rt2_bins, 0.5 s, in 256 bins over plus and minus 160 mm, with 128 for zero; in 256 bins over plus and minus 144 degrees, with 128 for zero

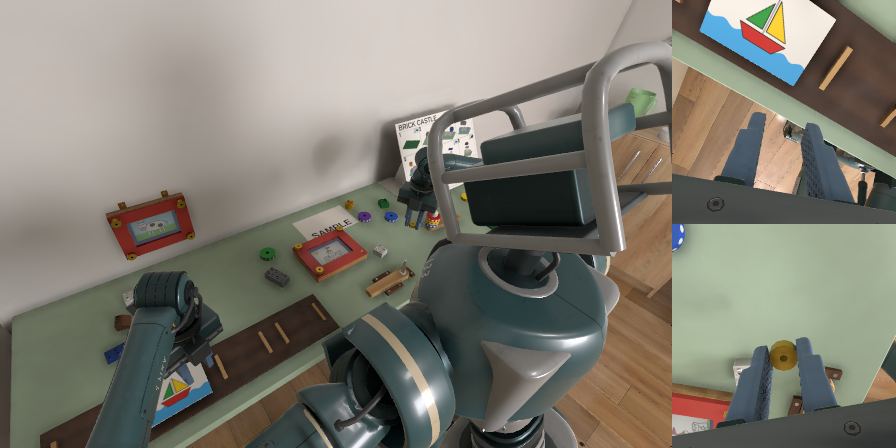R 402 -262 106, 0 0 -100, -90 -43 0, 21. L 298 404 132, -1 0 -100, 31 -95 -1, 31. Base. Camera -73 397 726, 61 -47 -64, -58 -81 5

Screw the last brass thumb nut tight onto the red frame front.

0 154 192 128 128 128 174 212 128 128 128 128 128 128 184 128 128 128
